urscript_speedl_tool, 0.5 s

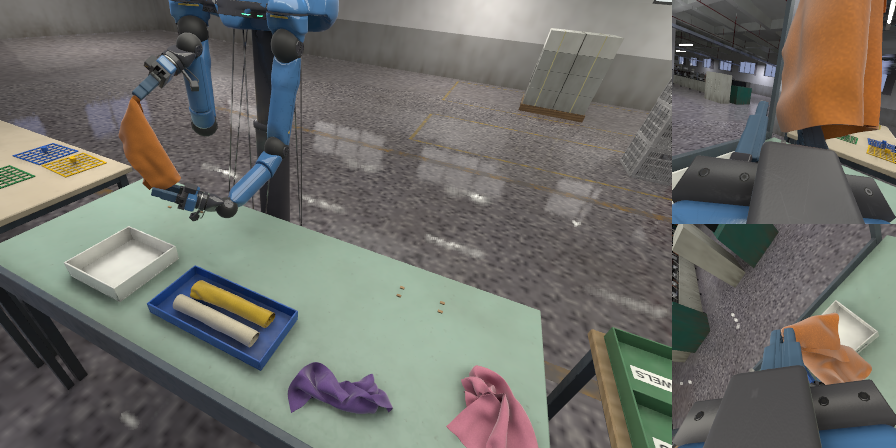R -551 288 989, -47 49 -73, -54 49 68, 3. L -540 570 933, -91 -37 -17, -18 0 98, 36. Base. Camera 824, 5 58 81, 100 -8 0

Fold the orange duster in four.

speedl(in_tool([0.000, 0.000, 0.000, 0.00, 0.00, 0.00]), a=5) # right
rq_move(239) # right
speedl(in_tool([0.001, 0.000, 0.001, 0.00, 0.00, 0.00]), a=5) # left
rq_move(255) # left
set_base([0.000, 0.000, 0.000])
